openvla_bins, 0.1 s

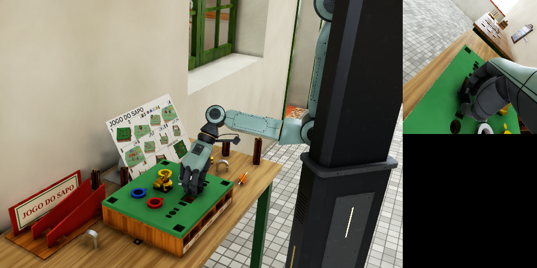R -20 189 1362, -11 90 43, -53 32 -79, 27, tips 19 31 148, 30 77 150, 8 78 149, -14 49 78. Base. Camera 857, 4 -91 -42

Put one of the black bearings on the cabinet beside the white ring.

130 128 127 135 123 139 54 128 128 128 128 128 128 128 128 128 128 128 128 128 128 128
